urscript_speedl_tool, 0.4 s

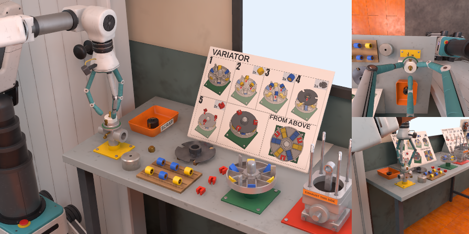R -242 816 1597, 0 100 0, -43 0 90, 43, tips 0 -28 199, 24 14 200, -24 13 199. Camera 952, -2 47 88, 100 5 0

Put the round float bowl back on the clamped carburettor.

speedl(in_tool([-0.010, -0.119, -0.023, 0.00, 0.00, -0.83]), a=5)
rq_move(153)
set_thumb([0.000, -0.026, 0.000])
set_index([0.023, 0.013, 0.000])
set_middle([-0.023, 0.013, 0.000])
